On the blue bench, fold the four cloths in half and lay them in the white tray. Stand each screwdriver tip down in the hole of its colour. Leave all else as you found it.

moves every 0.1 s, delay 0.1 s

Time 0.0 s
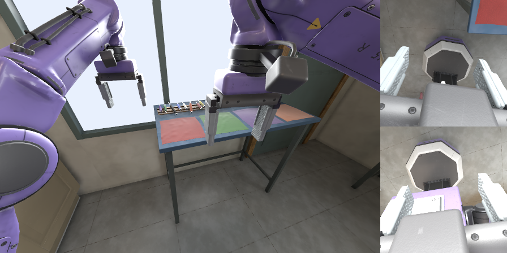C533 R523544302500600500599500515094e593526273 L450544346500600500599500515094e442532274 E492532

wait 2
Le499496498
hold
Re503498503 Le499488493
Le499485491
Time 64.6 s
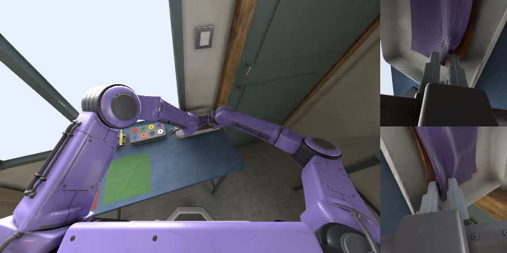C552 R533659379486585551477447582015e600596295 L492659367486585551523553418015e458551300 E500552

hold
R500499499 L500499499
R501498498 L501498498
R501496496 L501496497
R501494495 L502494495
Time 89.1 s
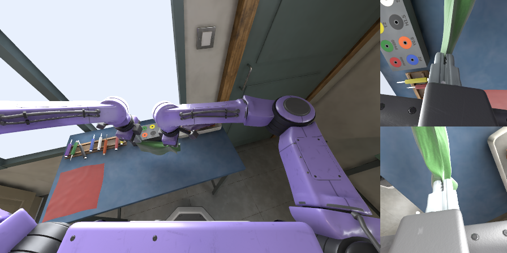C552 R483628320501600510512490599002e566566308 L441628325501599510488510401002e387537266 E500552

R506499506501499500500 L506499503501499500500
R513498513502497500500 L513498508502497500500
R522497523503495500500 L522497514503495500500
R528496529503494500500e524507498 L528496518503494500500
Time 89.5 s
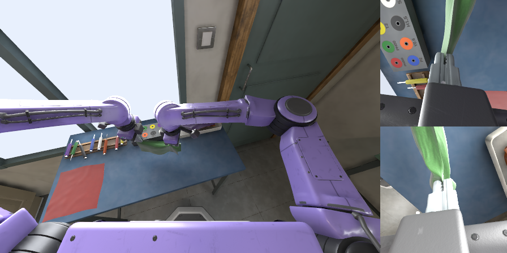C552 R485628322501599511511489599002e568566308 L443628327501599511489511401002e389536268 E500552

R531496534504494500500 L531496522504493500500
R532497536505493500500 L532496524505493500500
R531497537505493500500 L531497525505493500500
R530497538505492500500e524510495 L531497526505493499500e531497521
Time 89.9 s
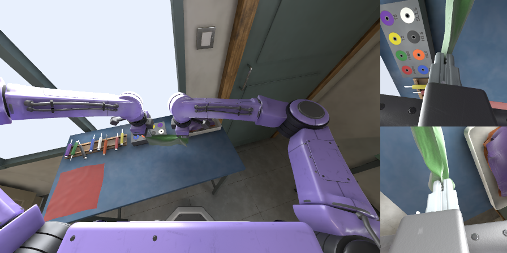C552 R495627333500599515503485599002e577569306 L452627334499599515497515401002e399532275 E500552

R529497538505492500500e521511495 L530497527505492499500e530499520
R528498539505492500500e518512495 L529498528505492499500e530500519
R527498539505493500500e515510495 L527498529505492500500e532500518
R526499539505493500500e513509496 L526498530505492500500e532502517
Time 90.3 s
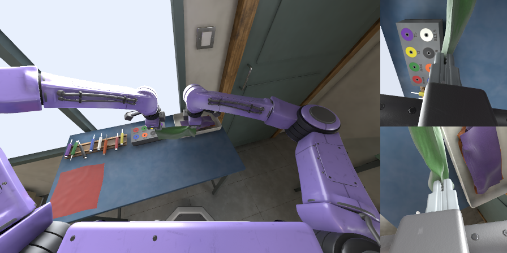C552 R505626347498598521493479598002e585572305 L463626343498598521506521402002e410530283 E500552

R525499539506493500500e510509497 L525498530505493500500
R523499540506493500500e509508497 L524499531506493500500
R523499542506494501500e506509498 L524500534506494500500
R523500544506495501500e503509499 L524500536507495501500e519508509
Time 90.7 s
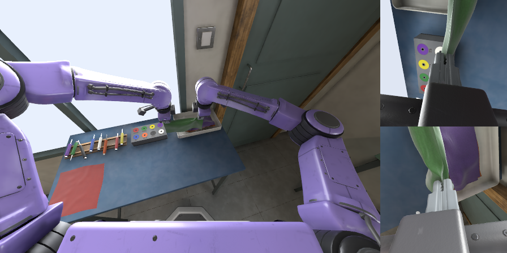C552 R514625361496596526485474595002e588575304 L472625354495597526515526405002e421532289 E500552

R523500547507496501500e500509500 L525500540507496501500e533514516
R523501548507497501500e498508500 L524501542507497501500
R521503548507497501500e493509502 L523503543507497501500
R519503546507497502500 L520502542507496501500
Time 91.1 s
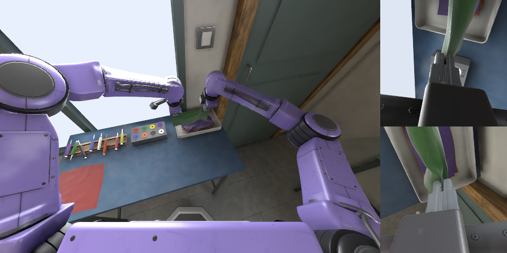C552 R522625377493594532480467592002e588578304 L481625368493594532519533408002e433537295 E500552

R514503542507497502500 L515502539507496501500
R511503537507497501500 L510503535507497502500
R504504531507497501500 L505505530507498502500
R500505525506498501500 L500506525506498501500
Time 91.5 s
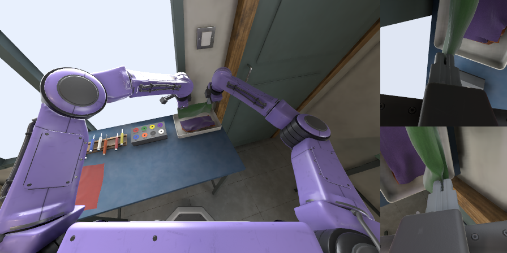C552 R528627393489592538477460589002e584580305 L487627381490592539523540411002e443545300 E500552

R497510520 L497510520
R496513517503500501500e484508504 L496513517503499500500
R496516514e486510501 L496516514502500501500
R496516511503500501500e490511501 L497516512502500501500
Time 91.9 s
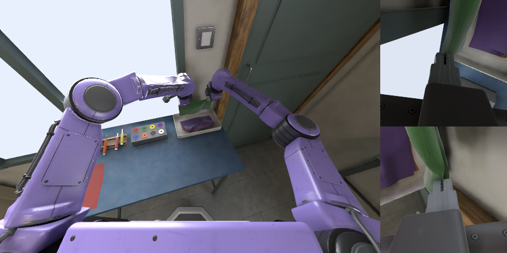C552 R528630401488590543476456586002e579582306 L487630389488590543524544414002e448551302 E500552

R498514507 L498514508502500501500
R498511504 L498510505
R499505502 L498506502
hold
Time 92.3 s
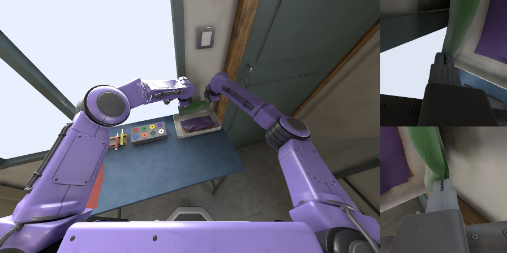C552 R527635404487589545476453585002e576585306 L486635392487589545524546415002e449556303 E500552

hold
hold
hold
hold
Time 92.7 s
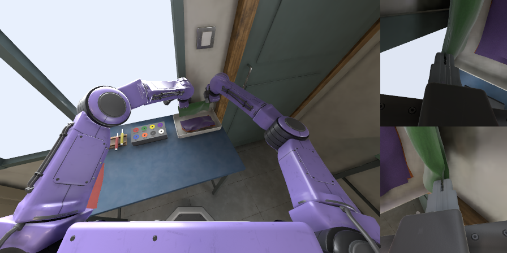C552 R527636404487588545476453585002e575585306 L486636393487588545524547415002e449556303 E500552

hold
R500500500
hold
hold
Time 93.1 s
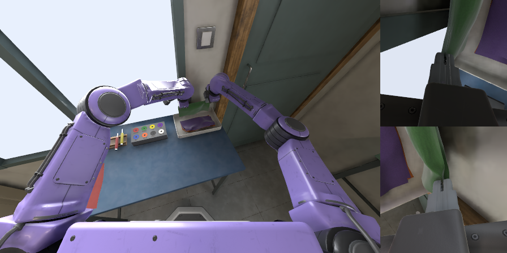C552 R527636404487588545476453585002e575585306 L486636393487588545524547415002e449556303 E500552

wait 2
R500503499 L500503499
R500506498501500500500 L501506498501500500500
R501510496 L501511496
R502512494502500500500 L502512494502500500500
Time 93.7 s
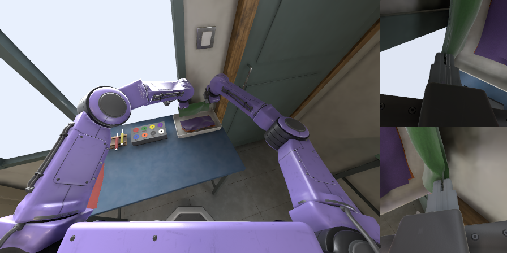C552 R527637404487588545476453585002e576586306 L486637392487588545524547415002e449556303 E500552

R503513492 L503512492
R503512490502500501500 L503511490502500501500
R504510487 L503510487e501495498
R504509485 L504509485
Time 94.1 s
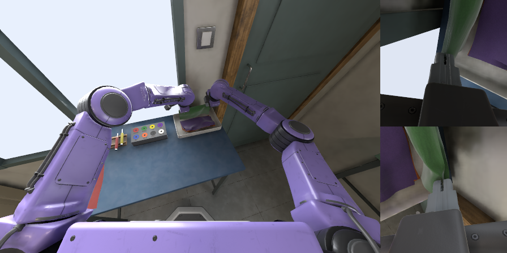C552 R528642401487587547477451584002e580587305 L487642390487587547523549416002e450555303 E500552

R504510484501500500500 L504509484501500500500
R504511484501500500500 L504510484
R504512485e516508492 L504511485501500500500
R504511486501500501500 L504512486501500500500
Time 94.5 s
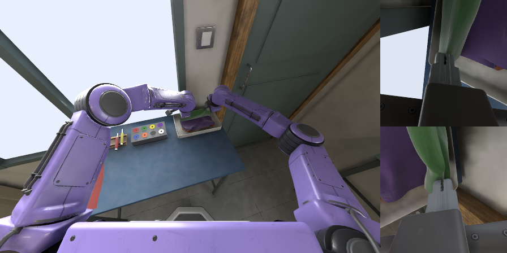C552 R529645395487587548477450583002e587589303 L488645384487587548523550417002e451553302 E500552

R504512487 L504513486501500501500
R504512487501500500500 L504512487
R503512487501500500500 L504512486501500501500
R504512486502500500500 L503512486502500500500
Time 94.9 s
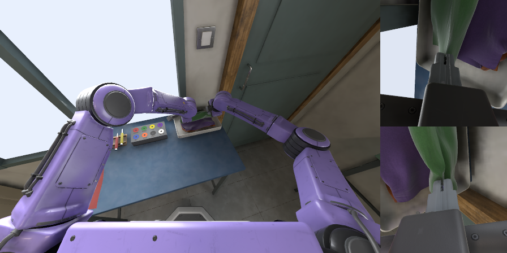C552 R531649391486586549477449583002e592591300 L490649379486586549523551417002e454552301 E500552

R503513486 L503512486
R504513486 L503512486e507499498
R503511487501500501500 L503511487501500501500e505501499
R503510488 L503510488e504502500
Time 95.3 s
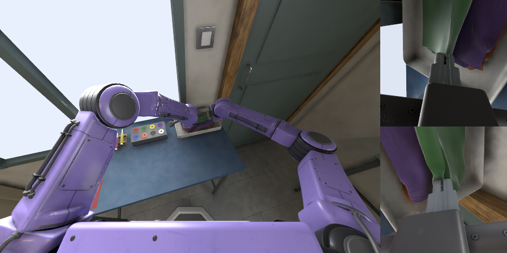C552 R532654386486585551477447582002e596592298 L491654375486585551523553418002e457551300 E500552

R503509488502500501500 L503509488502500501500e504502500
R504507489502500500500 L503507489e502501500
R503505490502500500500 L503506490502500500500e500501500
R502504492 L502504492502500500500e499501501
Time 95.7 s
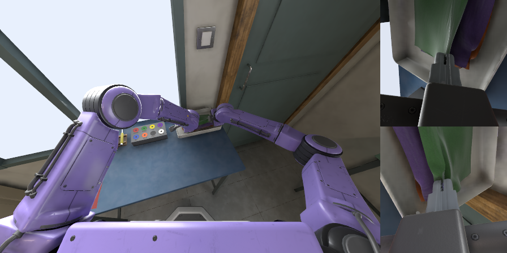C552 R533657382485584552478445581002e600594295 L492657370485584552522554419002e458551300 E500552

R501503494501500500500 L501503494e498501501
R501502496 L501501495e497501502
R501501498501500500500 Le497502502
hold
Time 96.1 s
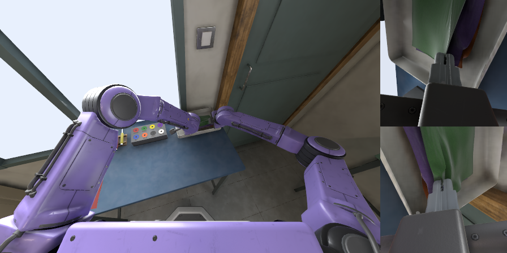C552 R534658380485583553478445580002e602594294 L493658368485583553522555420002e458552300 E500552

hold
hold
R500499498 L500500499501500500500
R501499497501500500500 L500500497
R501499496 L501500496502500501500e502499499
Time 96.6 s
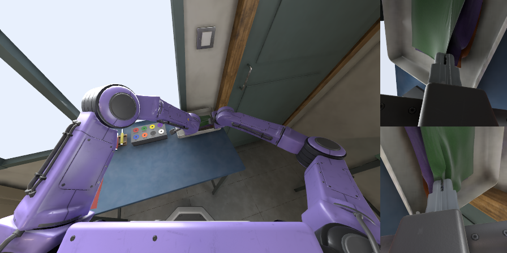C552 R534658379485583554478444580002e602594294 L493658368485583554522556420002e457552300 E500552

R501500496502500501500 L501500496e499500500
L501500497e498501501
hold
hold
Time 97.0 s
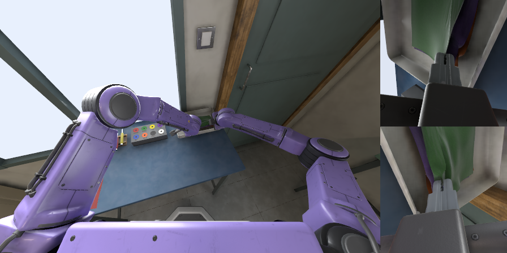C552 R534658378485582555478443579002e603595293 L493658367485582555522557421002e457552300 E500552

hold
R501500500500500500513 L500500500500500500513
hold
hold
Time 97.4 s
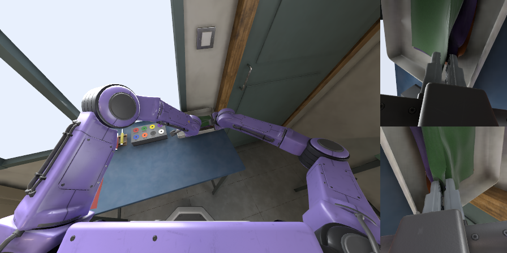C552 R534658378484582555478443579015e603595293 L493658367485582555522557421015e457552301 E500552

hold
L500499500
R500498498499500500500 L501498499
R500497497498500499500 L501497498499500499500
R501496496497500499500e501500499 L501496496498500499500
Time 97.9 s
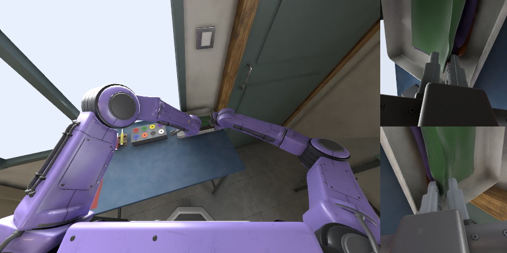C552 R534658378484582555478443579015e604595293 L493658367485582555522557421015e457552300 E500552

R501495494497500499500 L501494494497500499500
R501493493496500499500 L502493493496500499500
R502491492496500499503 L502491492495500499503
R502489492496500499500 L503490492495500499500
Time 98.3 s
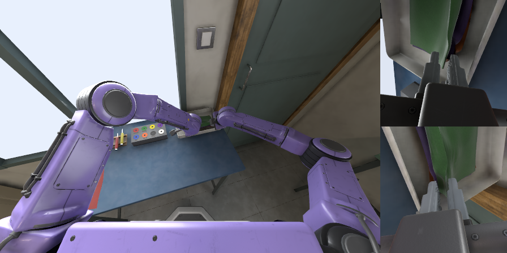C552 R535656376486585551478447582015e604594292 L494656365486584552523554419015e456550300 E500552

R503489491495500498500 L502489491495500499503
R502487491494500498500 L502488491495500499500
R502486491493500498511 L501486491493500498509
R500485491489500497500 L500484491489500497500
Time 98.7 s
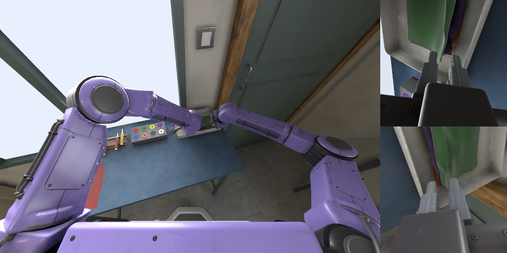C552 R536652373487588546477452585029e605591293 L495652361487588546523548416028e453547300 E500552

R499483491486500496507 L499483490485500496508
R496482491484500496500e485488513 L497482491484500496500
R495482491484500496504e484488513 L495482492484500495504
R495484493486500497500e485490511 L495484494487500496500
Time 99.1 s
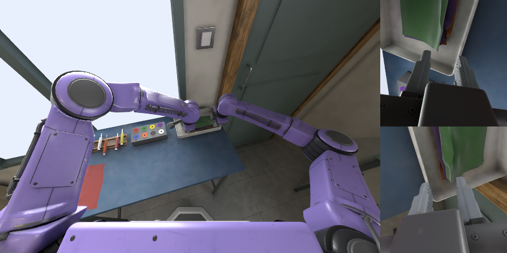C552 R535646370491595531475467591040e603587295 L494646358491595531525532409040e445546300 E500552

R496487495490500497500e487492509 L496488495490500497500
R497492497494500498500 L498492497494500499500
hold
hold
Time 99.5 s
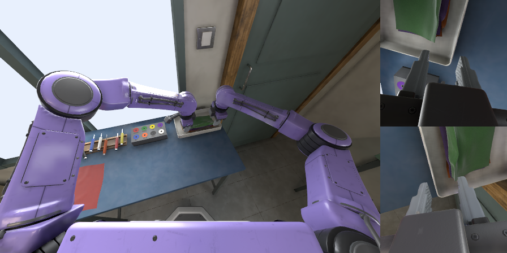C552 R534642368494598520474479594040e598584299 L493641357495598520526521406040e439546301 E500552

hold
hold
R497502506500500500493 L500503507500500500493
R495504513500500500481 L501505515500500500480
R492508520 L502509523
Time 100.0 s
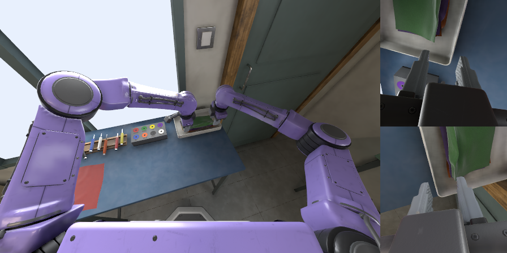C552 R534642368495598520474479594033e597583299 L493642357494598520526521406033e439547301 E500552

R490511525500500500488 L502511528500500500488
R490513526 L501513528
R491514525 L500514527e509528508
R492516522 L498516524
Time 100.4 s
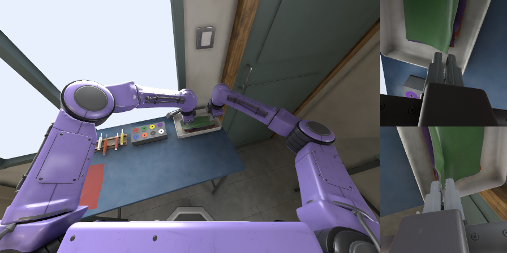C552 R531645376495598519474480595008e589585303 L494645366494598519526520406007e442554303 E500552

R493518520501500500492 L496518521501500500493
R495518516e480512503 L496518516
R497518511 L497518511
R499516505 L499517505
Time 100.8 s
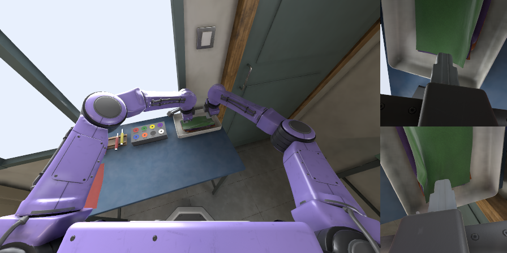C552 R528651383495598519474480594000e580588305 L493651374494598519526520406000e445563305 E500552

R500516499 L500515499
R501512496 L501512495
R502510493 L502509493
R503506491 L502506491
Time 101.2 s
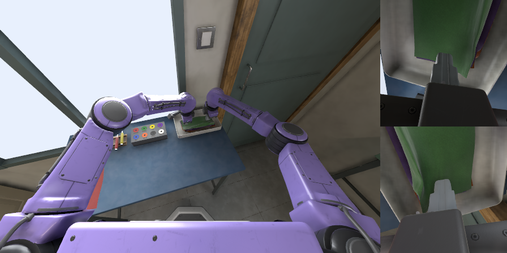C552 R528657384495598520474480594000e578591305 L492657374494598520526521406000e446567306 E500552

R503504489 L503504490
R503502488 L503503488
R504502488 L503502488
R503502488 L503501488
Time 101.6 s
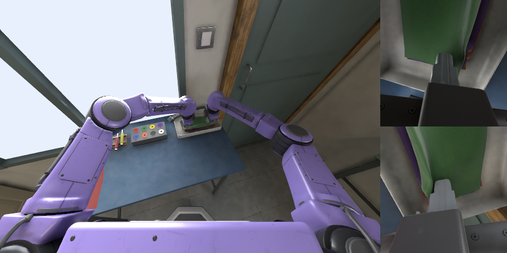C552 R529659381495598520474479594000e582591304 L493659371494598520526521406000e446565306 E500552

R503502489 L503502489
R502502490 L503502490
R503503492e508504496 L503502491
R502503493 L502503492
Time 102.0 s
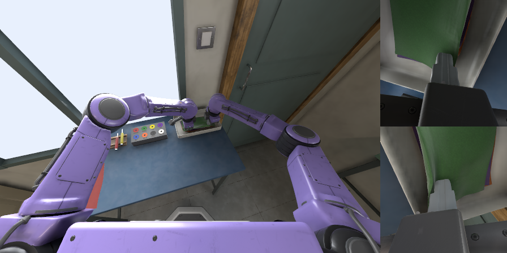C552 R530659377495598520474479594000e586591303 L494660367494598520526521406000e446563306 E500552

R502503494 L501503494
R501499496 L501500496
R500495498 L501494498
R500486499 L500486500e496493499
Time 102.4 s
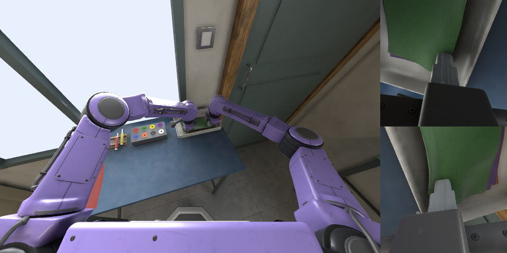C552 R531660375495598520474479594000e588592302 L495660365494598520526521406000e446562305 E500552

R500478499500500500518 L499478499500500500518e492490499
R502472496499500500500 L498472496499500500500e490484497
R503470492498500500517 L498470491498500499526
R505469488498500500500 L497469486
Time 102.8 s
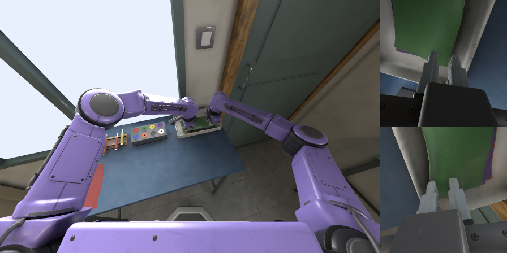C552 R531654374495598520474479594018e590589302 L495654364494598520526521406018e444559305 E500552

R507470485498500499507 L496470482498500499507
R507474486498500499500e513489495 L495474482498500500500
R506480488 L495480485
R503488493 L497488491
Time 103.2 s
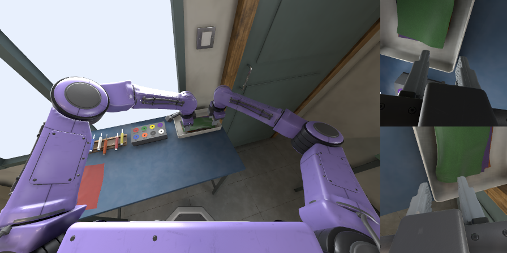C552 R533643370495598518474481595040e595583300 L494643359496598518526519405040e439549302 E500552

R502495497
L500499499499500500500
hold
hold
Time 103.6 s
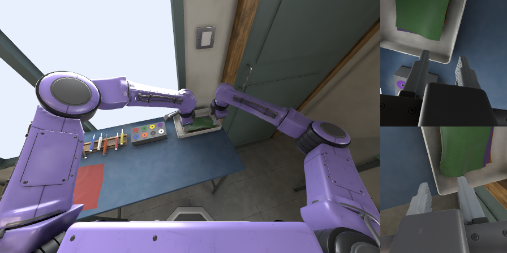C552 R534640368495598517474482595040e596582300 L493640357495598517526518405040e438547301 E500552

hold
B500500505
B500500515
B500500528
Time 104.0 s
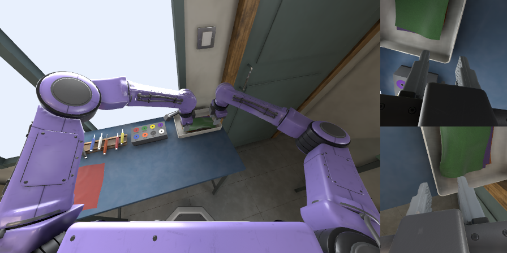C552 R534640368495598517474482595040e597582299 L493640357495598517526517405040e438547301 E500552

R498500500 L498500500 B500500539
R497500500 L497500500 B500500549
B500500558
B500500565
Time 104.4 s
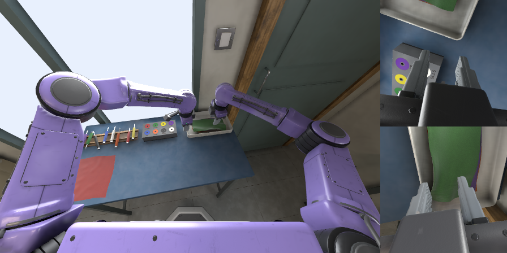C552 R534640368495598517474482595040e598582298 L493640357495598517526517405040e439547302 E500552

R499499500 B500500572
L499500500 B500500577
B500500581
R499500500 B500500582
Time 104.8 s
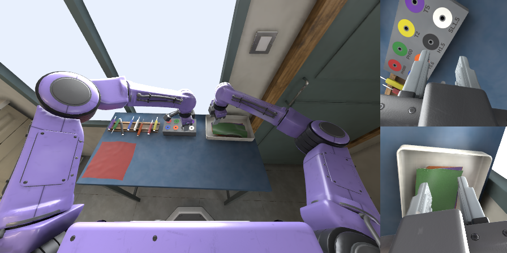C552 R533640368495598517474482595040e598582297 L493640357495598517526517405040e440547302 E500552

B500500583
B500500581
B500500578
B500500574
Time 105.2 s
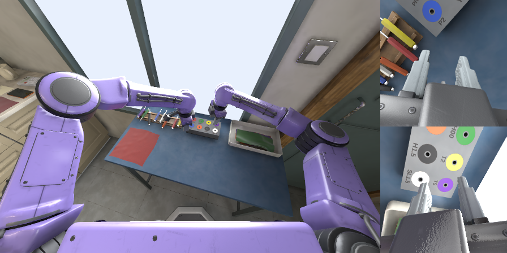C552 R533640368495598517474483595040e598582297 L493640357496598517526517405040e440547302 E500552

B500500568
B500500560
B500500551
B500500541
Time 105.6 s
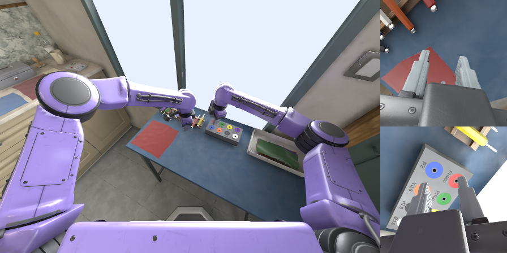C552 R534640368496598517474483595040e598582298 L493640357496598517526517405040e439547302 E500552

R502499499 B500500531
L502499499 B500500519
B500500508
R502500500 L503500500
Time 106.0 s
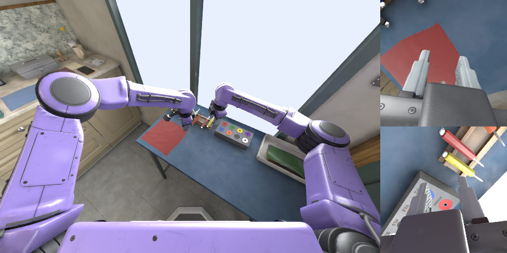C552 R534640368496598517474482595040e597582300 L493640357496598517526517405040e438547301 E500552

L502500500
hold
hold
hold
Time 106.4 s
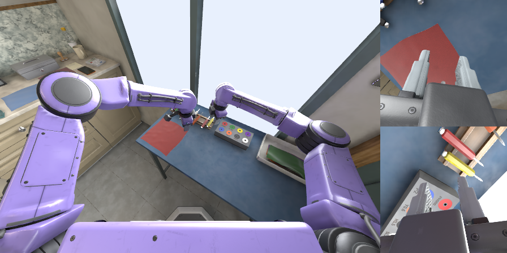C552 R534640368495598517474482595040e596582300 L493640357495598517526517405040e438547301 E500552

R490500497499504500500 L491500505499504500500
R480500493498508500503 L481500510498508500503
R466500489497512500500 L468501516497512500500
R458500486497516500500e472496513 L460501520497516500504
